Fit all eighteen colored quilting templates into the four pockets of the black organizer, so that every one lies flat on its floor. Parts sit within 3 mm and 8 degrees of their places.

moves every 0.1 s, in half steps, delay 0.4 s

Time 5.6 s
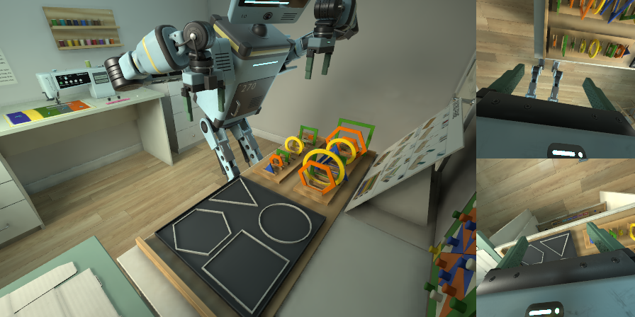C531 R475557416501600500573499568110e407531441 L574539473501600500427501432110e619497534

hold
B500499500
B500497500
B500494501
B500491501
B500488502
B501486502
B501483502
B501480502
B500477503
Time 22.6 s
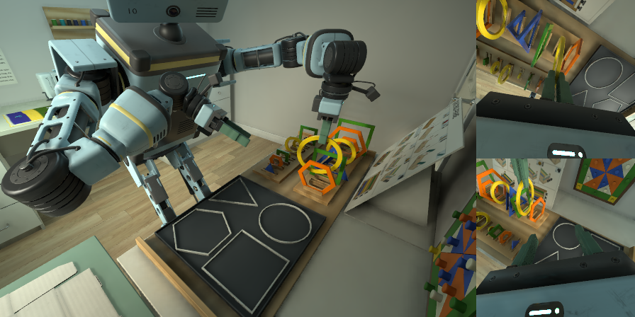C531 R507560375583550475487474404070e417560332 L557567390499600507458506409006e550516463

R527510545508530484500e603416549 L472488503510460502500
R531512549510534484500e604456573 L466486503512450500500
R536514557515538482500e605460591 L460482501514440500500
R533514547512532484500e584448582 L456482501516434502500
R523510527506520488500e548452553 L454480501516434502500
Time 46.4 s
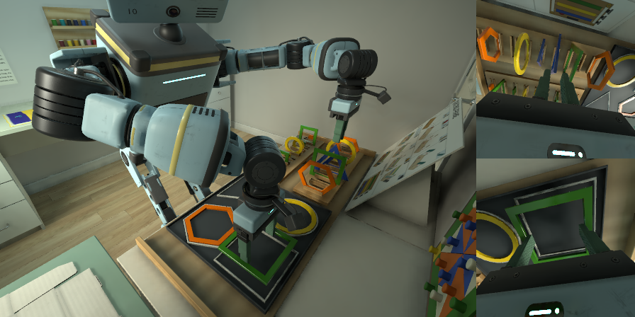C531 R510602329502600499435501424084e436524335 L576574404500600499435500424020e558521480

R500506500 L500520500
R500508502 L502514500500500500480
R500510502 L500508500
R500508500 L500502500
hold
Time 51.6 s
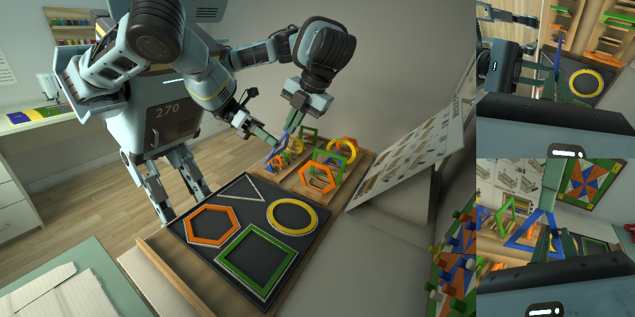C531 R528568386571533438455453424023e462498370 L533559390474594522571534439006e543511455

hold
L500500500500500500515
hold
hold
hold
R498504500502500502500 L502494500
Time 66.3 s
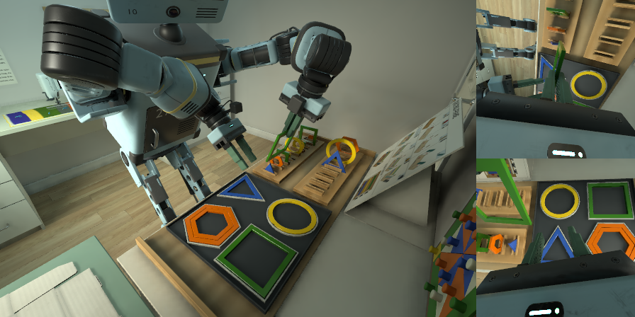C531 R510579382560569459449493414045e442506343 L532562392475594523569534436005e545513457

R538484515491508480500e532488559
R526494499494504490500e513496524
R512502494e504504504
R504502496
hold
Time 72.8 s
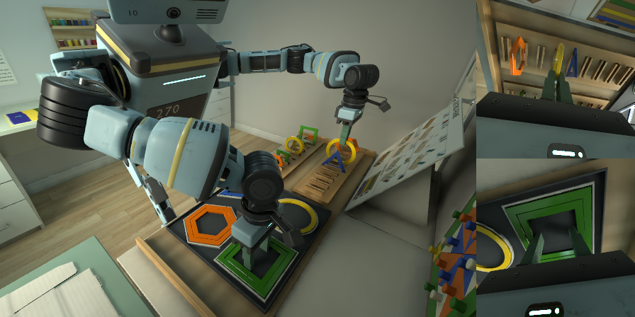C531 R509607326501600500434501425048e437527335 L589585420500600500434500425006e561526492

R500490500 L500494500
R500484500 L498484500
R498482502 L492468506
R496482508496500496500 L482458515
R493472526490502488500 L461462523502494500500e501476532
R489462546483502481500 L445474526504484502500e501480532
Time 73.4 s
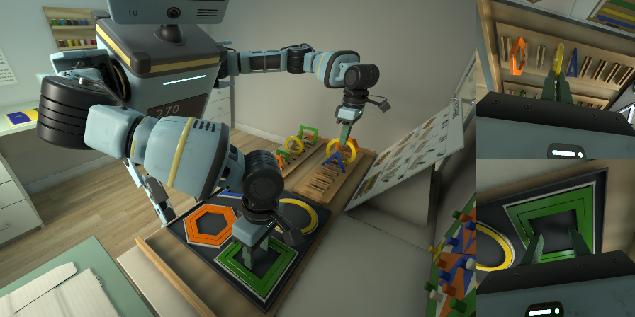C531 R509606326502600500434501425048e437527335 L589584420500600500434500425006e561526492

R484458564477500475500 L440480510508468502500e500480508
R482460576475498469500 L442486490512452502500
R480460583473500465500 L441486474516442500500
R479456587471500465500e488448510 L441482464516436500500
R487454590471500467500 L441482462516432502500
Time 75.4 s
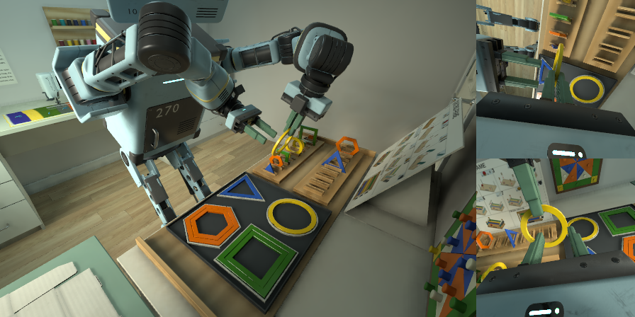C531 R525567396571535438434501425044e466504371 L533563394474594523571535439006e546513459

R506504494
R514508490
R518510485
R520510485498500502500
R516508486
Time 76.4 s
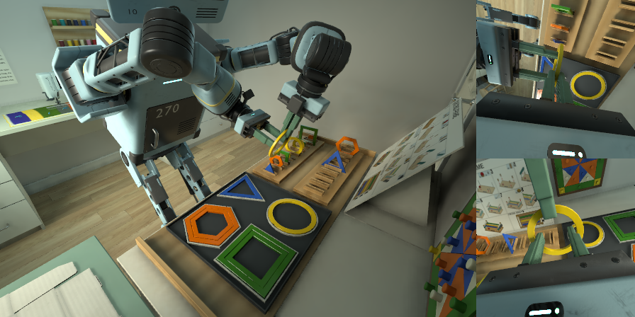C531 R531570392571534438434499425044e466506370 L531562391474594522571534439006e545513457

hold
hold
L500498500502500500514
hold
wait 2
R500502500 L502496500
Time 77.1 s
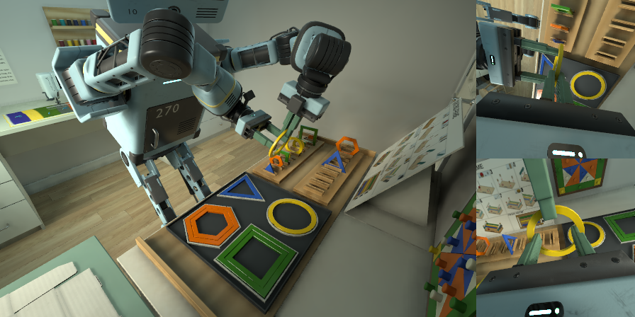C531 R531570392571533438434500425056e466506370 L531562391474594522571534439007e545513457

R500508498502500502500 L506488498498502500500
R500518490508500508500 L518486501496512500500
R501530478515500518500 L536492509494526500500e502492506
R503538464523500529500 L555508520490544500500e512498516
R507542454529500535500 L571526528484560500500e525510535
R507544452533500539500 L577540534482568497500e533520545
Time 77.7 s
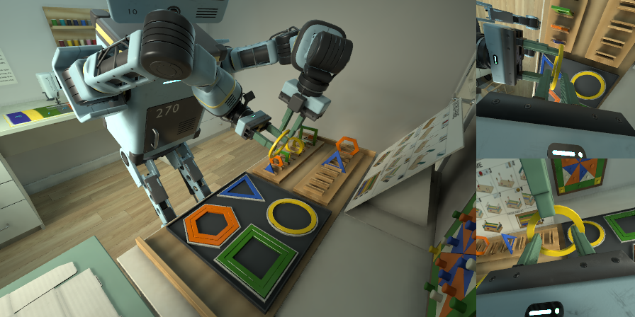C531 R531571391570534438434500425056e466507370 L532561391474594523571534438020e544512456

R507542452533500539500 L579542536482570497500e533520547
R505542452533500539500 L579544536484570498500e531522549
R505538450533500539500 L579540534482572499500e530516553
R505538452535500539500 L579542536482572499500
R505538454535500539500 L579542536482572497500
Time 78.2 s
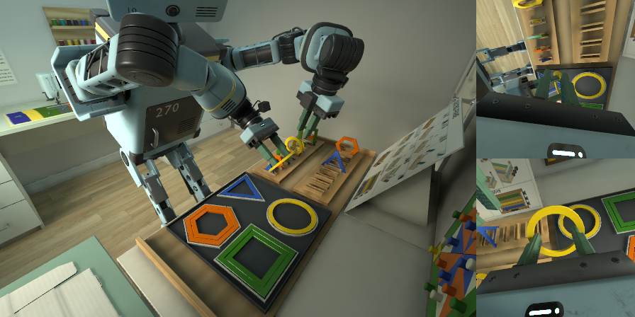C531 R533581381557564449434499425056e459508358 L547564397485597521537525411020e549513463

R507536454533500539500 L575538534482570497500
R505536456531498539500 L571538532484566498500
R503536462529498535500 L561532526486556500500
R503538470523500527500 L542522517490540500500
R503534480514500516500 L522512511494522498500
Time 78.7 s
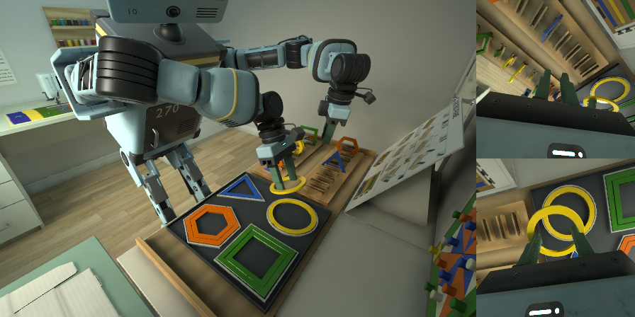C531 R534592368528593475434500425056e454516350 L568576406497599510473509404020e557520477

R500524490 L508504504
R500514498 L502500502500502500500
R500506498500500500500
hold
hold
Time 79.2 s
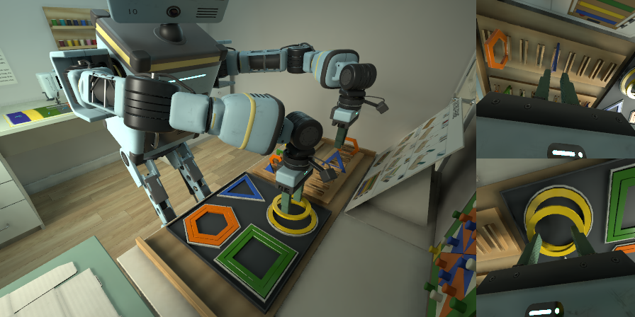C531 R535602359501600498435500424056e460530354 L582583412500600500435500424020e560525487

hold
R500504492 L498508500
R502508486 L498520500
R502510490 L500528500e500506500
R502508496 L500530500
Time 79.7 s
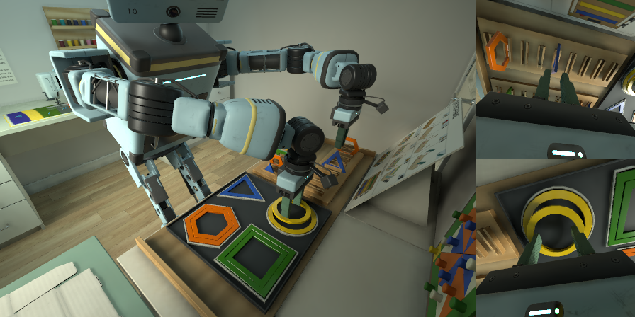C531 R535604359500600499435500424056e460531354 L582583412500600500434500425020e560526487

R500508500 L500524502
R500510500 L500520502500502500480
R500508500 L500510500
R500506500 L500504500500500500500
R500504500
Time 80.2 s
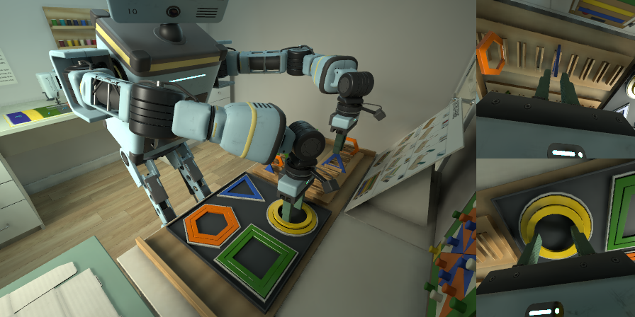C531 R535606357500600499435499424056e460533355 L582589412500600500434500425020e560527487

hold
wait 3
R500502500 L500492500
R500500500500500500492 L498484500
L492470506
L482460513
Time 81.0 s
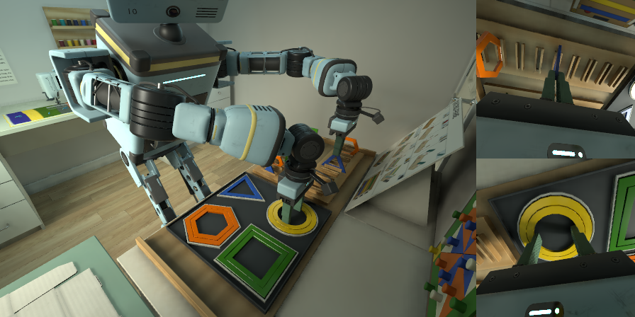C531 R535607357501600499435500424056e461534355 L582591413500600500434500425006e560529487

L465462521502494500500
R500498500 L451472527504484500500e503478528
R500490500 L444480514508466502500e500480506
R500484500 L444482496512452502500e495478478
R498482500498500500500 L447484480516442502500
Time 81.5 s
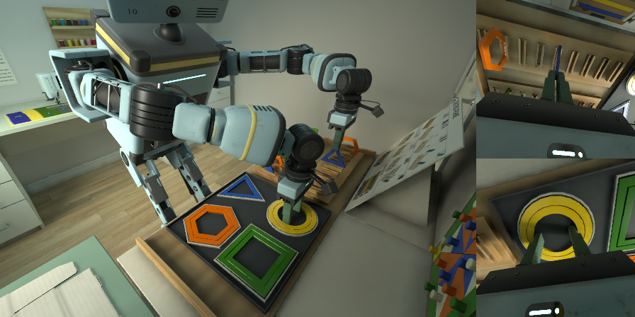C531 R535607357501600499435500424048e460534355 L580585414500600500434500425006e561526489

R492482502496500498500 L449482475518434501500
R478478511488496494500 L451484475516434500500
R461470521480492487500 L453482473514438502500
R449468527476488483500 L455482475514442502500
R443472528473486481500 L459484477514446500500e485486462
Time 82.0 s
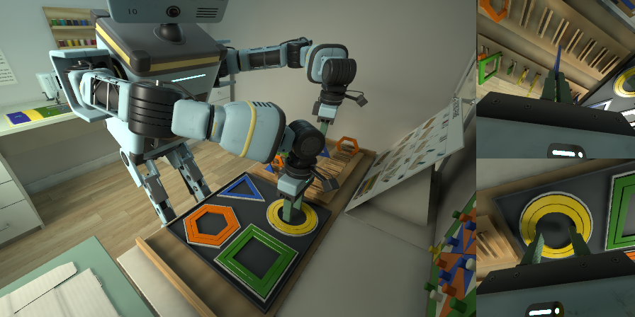C531 R535604357501600499435499424048e460532354 L566579416498600508463507407006e560520488

R439472532471486479500 L461486477514448500500e485486466
R433468538469484477500e466434491 L457486477514444502500e487488466
R431464544465484477500 L451484473514438502500
R445462550461482475500 L449480467514438500500
R462464553463482475500 L451480467514446500500
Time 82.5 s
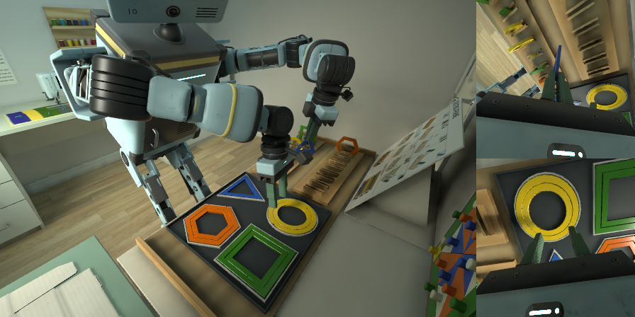C531 R525597362514597480441492420048e450519346 L553575409489598519518521404006e556518476

R483476536478490485500e517490519 L469488479508468500500
R498492514492498496500e504522492 L490496492502488500500
R502500502500500500538e497538482 L500502498
R511490518490494492500e518522509 L486496484502496500500
R529470551473486481500e555500552 L463486461504490500500
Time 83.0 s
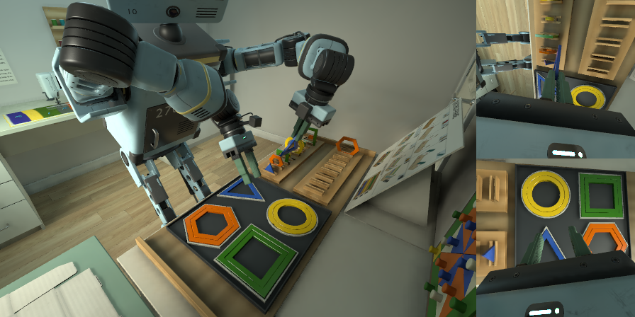C531 R510587374540579454450477417048e447504348 L541570401477595523564532430006e551516466

R544458577461482473500e580490586 L457484457502490500500
R552452584457482469500e583486606 L467488467500494500500
R552458576459482473500 L483494481
R552466560465484477500
R543482533476488483500 L500502498
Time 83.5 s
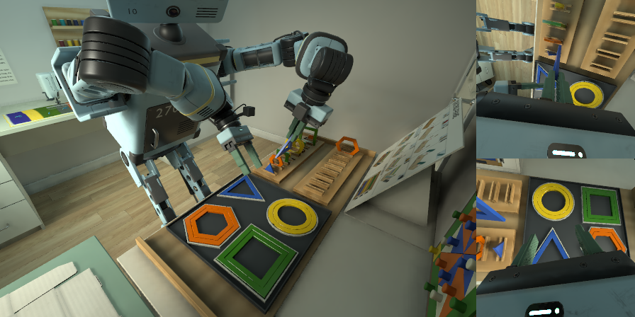C531 R512583381549569447452471417078e453509351 L536568396475594523570534437006e549515461

R532492511488494492500e513512520
R518498499496498496500e504514500
R506502496
hold
hold
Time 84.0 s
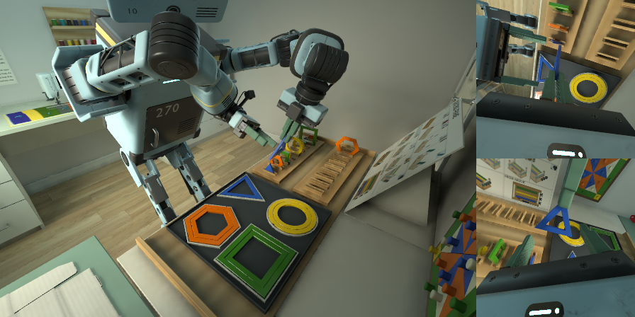C531 R526573398570536438456454423086e469507374 L531567392474594522571534439006e545514457

R502502500
R510506492
R520510485
R520510485
R516508486500502500500
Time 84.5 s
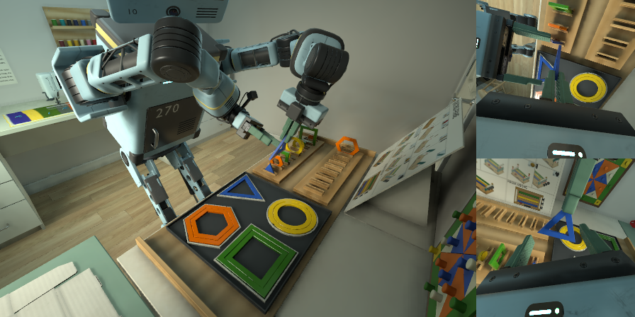C531 R528573398571534438455453423086e469509374 L531567392474594522571534439006e545515457

hold
hold
hold
R502500500500500500482
hold
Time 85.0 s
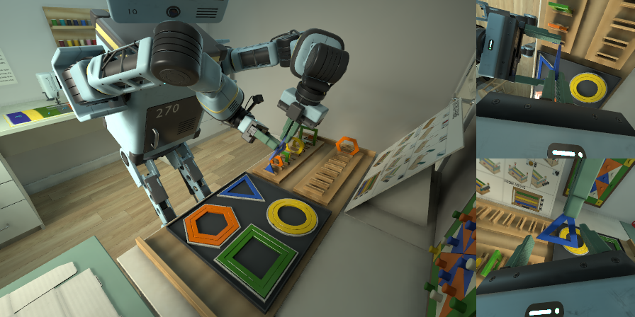C531 R532575394570534437455453424086e469510373 L531567392474594522571534439006e545515457

R500500500
hold
L500500500
hold
hold
L500500500500500500515
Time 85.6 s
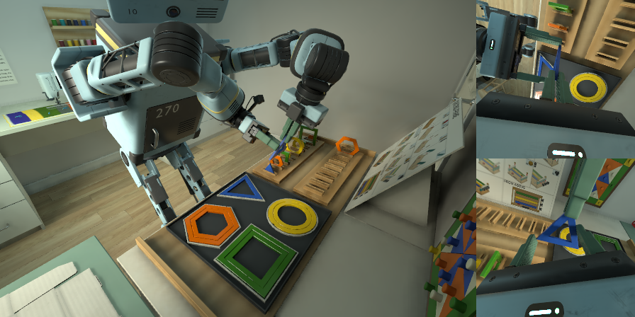C531 R533575395570534437455453424074e469510373 L531567391474594522571534439006e545515457

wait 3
R498504502 L502496498
R496508502502498502500 L504488498
R490516500508500510500 L508482502498506500500
R480524495515500518500 L514480512496516500500
R470532493523500527500 L521490529492532500500
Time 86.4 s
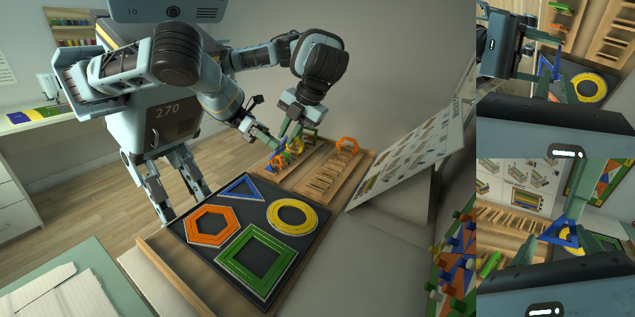C531 R532575394570534437455453424074e469510373 L531567391474594522571534439021e545515457

R462534491529500535500 L525508549488548498500
R460534491533500539500e462496445 L528524563486558498500e538500563
R458534493535500539500e462498447 L528530569486562500500e536502573
R458532493535500539500 L528530571484562500500
R456532493533500541500 L528532571484564500500
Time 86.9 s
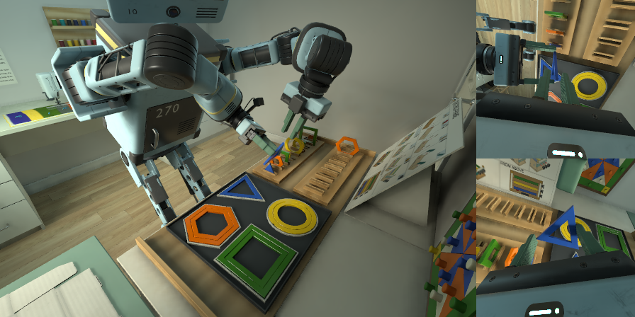C531 R528581394566549442461457419074e466511367 L534563394477595522563532429021e547513459

R458530495533500539500 L528532569484564500500
R458528495533500539500 L528532569486564500500
R456528493533500539500 L526532569486564498500
R456528493533500539500 L526530567484564498500e515516592
R462530495529500535500 L526530567484562500500
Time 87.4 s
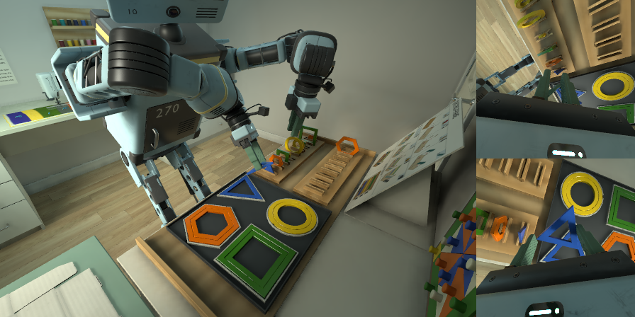C531 R517590392541584464474473407074e456512353 L542571412490598518514519403021e557515480

R470530497523500527500 L524528563486558500500
R480530499514500516500 L519524551490546500500
R490524500506500508500 L513516534492532500500
R498516498 L505508518496518500500
Re502496502 L502502506
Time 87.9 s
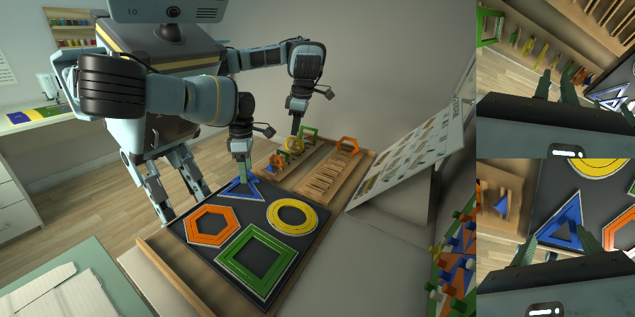C531 R506598390509599493481494402074e448520344 L549579431499600506456505410021e562521504

hold
R500498500
hold
R502502498 L500506500
R506508490 L500514502
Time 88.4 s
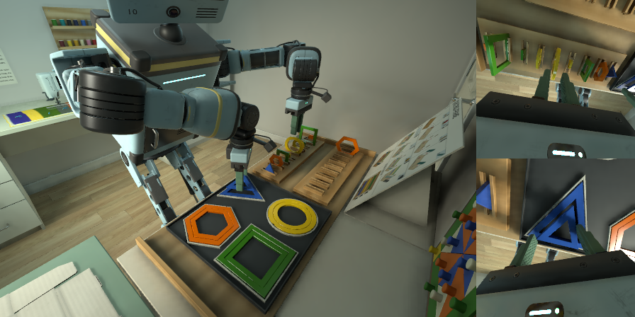C531 R503603390501600499481499402074e448524343 L552583439500600499434500425021e561524516

R506512488 L502524502
R504510492 L502528500
R500506498 L500528500
R500504502 L500522500
R500504502 L500516500500500498480
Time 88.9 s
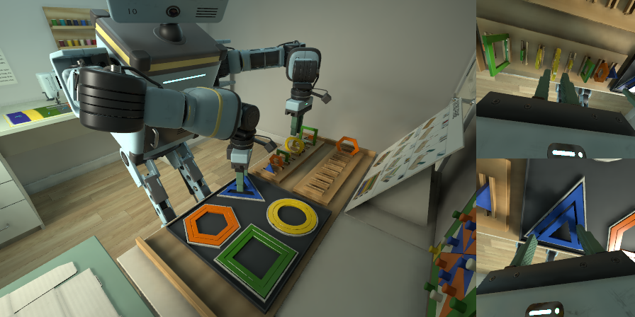C531 R504604389501600499481499402074e448525343 L552584439500600500434500425021e561525516

R500504500
L500502500500500500500
hold
hold
hold
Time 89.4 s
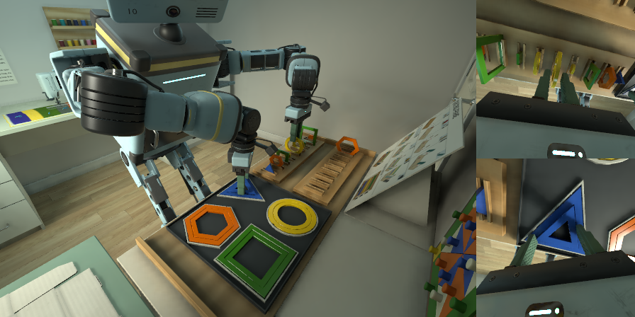C531 R504606388501600499481499402074e448526343 L552590439500600500434500425017e561528516

hold
R500500500 L500492500
R500500500500500500510 L500482500
R500500500500500500506 L498468496502494500500e500482496
L494456488504486500500e501472482
L491456474508468500500
R500498500 L487464460512452502500
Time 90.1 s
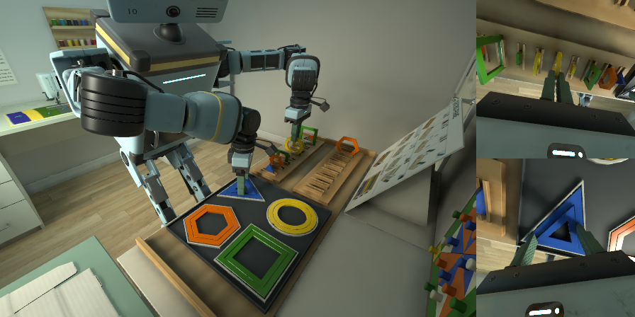C531 R504606388501600499481499402074e448526343 L552590439500600500434500425006e561528516

R500492500 L483476452516442502500
R500482500 L482480445516436500500
R500480500 L480482443516432500500e492480420
R502480500498502496500 L480480443516430500500e488480422
R510474504494506486500 L480482443516432500500e486486426
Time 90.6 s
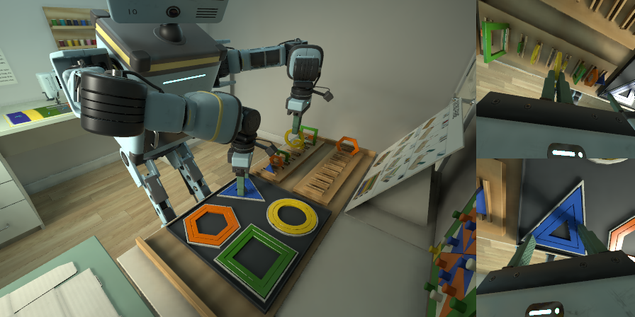C531 R504606388501600499481499402080e448526343 L550580434499600505453504412006e562522508

R518466509489510476460 L478484443516432502500e484492428
R524462513483514465460 L478484443516432502500e480492431
R528460513479518459460 L478482443516434500500e476492433
R530458515477518455460 L476480441516436500500e474494435
R530458515477518453470 L472480439514444500500e472496437
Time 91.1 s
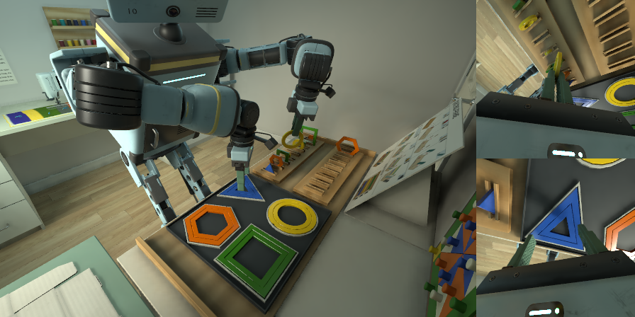C531 R505600389505600497479498402080e447522342 L545575419491598518513519403006e559518486

R530456515479518453500 L464480437510460500500e468494441
R528454515479518453500 L458482437504476500500e466494441
R528454515479520453500 L463488451e471494455
R528450515479520453500 L475490469500498500500
R528450515477518453500 L488494486
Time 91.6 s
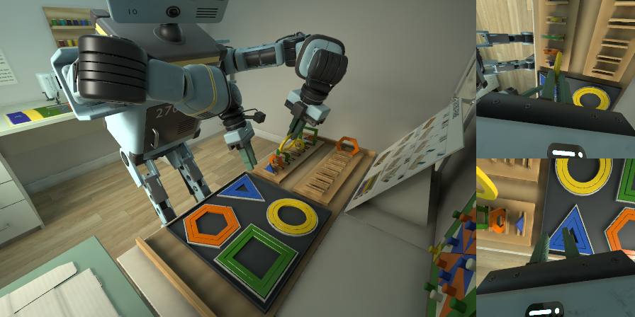C531 R512589392539589475462491408019e450513347 L538570403477594523564533431006e552516468

R526454513477518455500e544494559
R528462507481516459500e540484567 L500500500
R530470499485514468500e530478561
R526486493491508480500e517486537
R518498491494504490500
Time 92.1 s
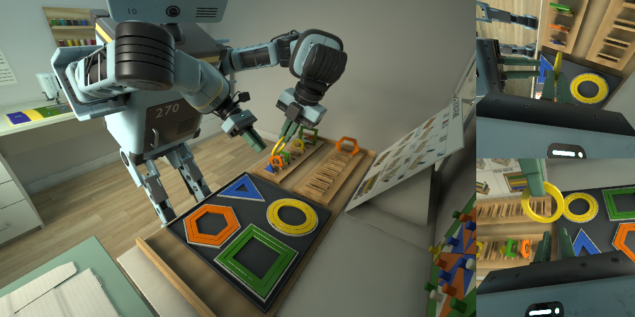C531 R520576396565558451443494418017e460510359 L530567392474594523571534439006e546515457

R510502492
hold
hold
hold
R506504494
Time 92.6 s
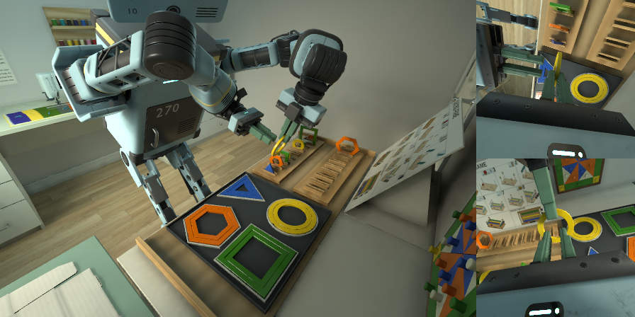C531 R526570396571533438434500425017e467507371 L530567392474594523571534439006e546515457

R512506486
R517508482
R519508483
R516508486502500500500
R510504492502502500516
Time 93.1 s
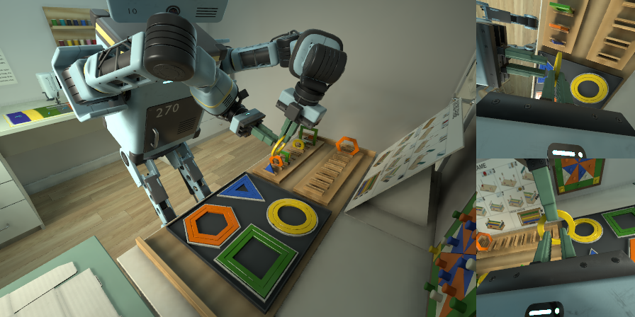C531 R528570395571533438434500425017e467507371 L530567392474594523571534439006e546515457

R504502496
R500502500
hold
hold
hold
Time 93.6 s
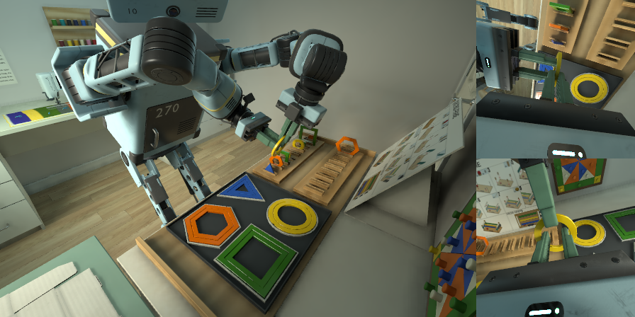C531 R531572391570534437433501426028e467509369 L530567392474594523571534439006e546515457

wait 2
L500498500500498500514
hold
R500500500500500500500
hold
R500502498 L502496500
R500508498502500502500 L506490498500502500500
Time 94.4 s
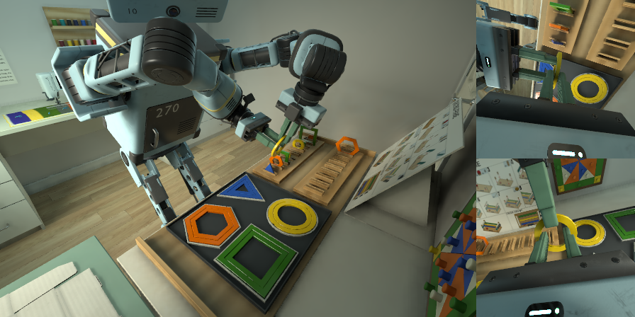C531 R531572391570534437433501425029e467509369 L530567392474594522572534439017e546515457

R500518490508500510500 L518484505498508500500
R503528478515500518500 L536486515496518500500
R505536466523500527500e473500459 L555496528492532500500
R507540456529500535500 L571512542490544500500
R507538452533500539500 L581522552488550500500
R507540452533500539500 L586526556486552500500e532506561
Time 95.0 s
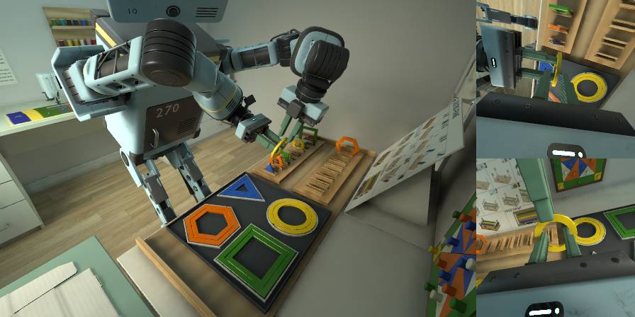C531 R531574390569538438433500425028e466510368 L532565392475594523570534437020e546514457

R505538452533500539500 L586524556486554498500
R505536452533500539500 L584524556488554498500
R505536452535500539500 L584528554488554498500
R507534454533500539500 L585526552486554500500
R507534454533498539500 L584526554486554500500
